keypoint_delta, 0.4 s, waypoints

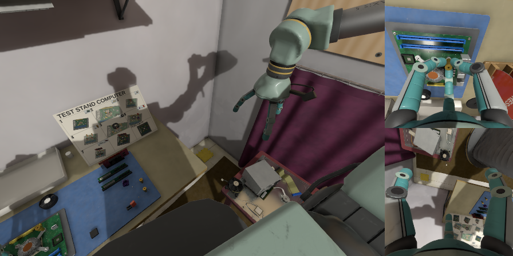R 220 330 374, 0 100 0, -90 0 -43, 142, tips 0 -82 147, 71 41 147, -71 41 147. L -536 613 21, 0 100 0, -26 0 -96, 11, tips 0 12 147, 12 -7 147, -12 -7 147. Base. Camera 1475, 0 71 70, 100 0 0

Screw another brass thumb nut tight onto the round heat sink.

R500500500 L500500500488501526511500476t500487493i486509491m517509489 B500500500
